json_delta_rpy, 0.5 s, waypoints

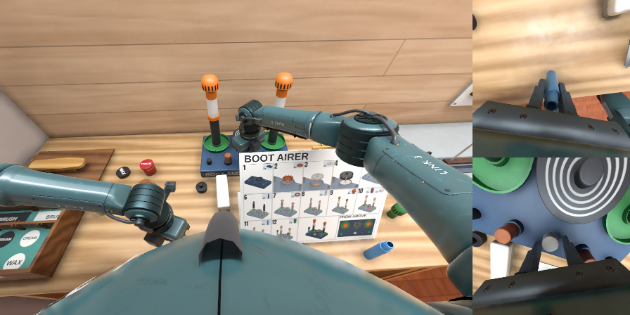R 568 -74 72, 1 1 -100, 56 -83 0, 41. L 284 159 80, 0 0 -100, -38 -93 -1, 25. Base. Head -3 49. Camera 107 -4 614, 65 -4 -76, -6 -100 0

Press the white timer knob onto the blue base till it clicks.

{"right": {"position": {"x": -3.2, "y": -1.9, "z": 63.7}, "rotation": {"roll": -0.3, "pitch": 0.1, "yaw": -0.1}, "grip": 0.39}, "left": {"position": {"x": 97.6, "y": -31.5, "z": 36.9}, "rotation": {"roll": 0.0, "pitch": 0.2, "yaw": 11.8}, "grip": 0.18}, "base": {"forward": 0.0, "left": -0.2, "turn_left": 0.0}, "head": {"pan": -0.1, "tilt": 0.0}}
